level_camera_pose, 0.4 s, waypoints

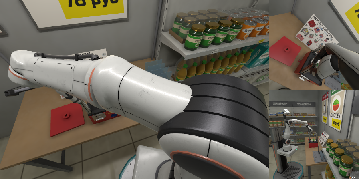R -285 474 339, 19 98 -8, -30 13 95, 5, tips 21 48 176, 23 83 178, 10 64 89, -15 60 80, -31 59 72. Base. Camera 722, 0 77 64, 100 0 0
R429618335519598492470513595005t500500500i500500500m500500500r500500500l500500500 B500500500

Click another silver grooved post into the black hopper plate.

R431619334512599495470508595000t502517495i503483494l501499500
